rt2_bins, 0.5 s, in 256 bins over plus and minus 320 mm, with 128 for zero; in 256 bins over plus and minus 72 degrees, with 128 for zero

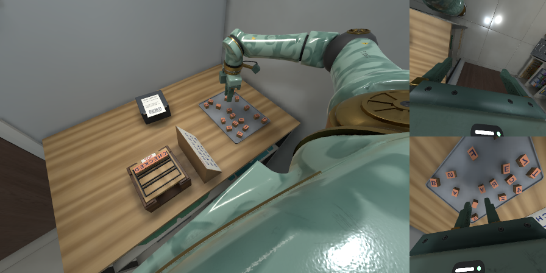R 467 -464 92, 0 0 -100, -85 52 0, 31. L 334 462 348, 0 0 -100, 0 100 0, 110. Base. Head -40 56. Camera 129 -46 559, 43 -36 -83, -65 -76 0

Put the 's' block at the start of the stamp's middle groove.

0 132 98 113 129 128 120 184 128 128 128 128 128 128 0 128 128 128 128 128
